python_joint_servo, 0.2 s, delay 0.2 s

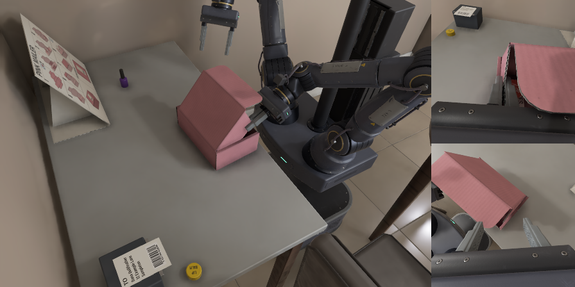R joints -63 -15 -29 92 -18 81 -23, 360 -170 255, 37 35 -86, 77 -63 8, 70. L joints -94 0 -35 134 -81 60 107, 372 69 129, 87 4 -48, 6 -100 3, 3. Torso joints 264. Base. Camera 784 627 800, -32 -59 -74, -88 47 1
right.servo_j([-1.095, -0.259, -0.505, 1.614, -0.307, 1.416, -0.397])
right.gripper.move(0.070)
left.servo_j([-1.641, 0.004, -0.611, 2.330, -1.420, 1.040, 1.860])
left.gripper.move(0.003)
torso.move(0.264)
base.move(0.000, 0.000, 0.000)

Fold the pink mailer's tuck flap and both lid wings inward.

right.servo_j([-1.098, 0.064, -0.627, 1.385, -0.035, 1.624, -0.777])
left.servo_j([-1.637, -0.003, -0.615, 2.329, -1.412, 1.030, 1.857])
left.gripper.move(0.000)
